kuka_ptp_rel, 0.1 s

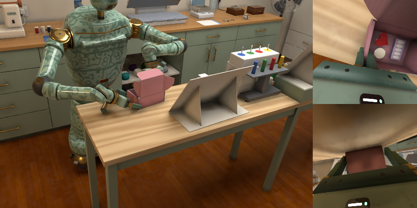R joints 77 40 -64 92 -83 69 -83, 567 -56 784, -8 86 -51, -100 -10 0, 110. L joints 96 34 -78 119 100 -117 118, 547 113 800, 37 -1 -93, -3 -100 0, 9. Torso joints 137. Base. Camera 1584 -719 1515, -66 54 -52, 61 79 5

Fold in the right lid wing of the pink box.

R: PTP_REL {A1 -0.60, A2 0.53, A3 0.03, A4 2.10, A5 -1.68, A6 -3.08, A7 4.56}
L: PTP_REL {A1 -0.02, A2 0.02, A3 0.02, A4 -0.02, A5 -0.02, A6 0.02, A7 -0.05}
L: GRIP(0.3)
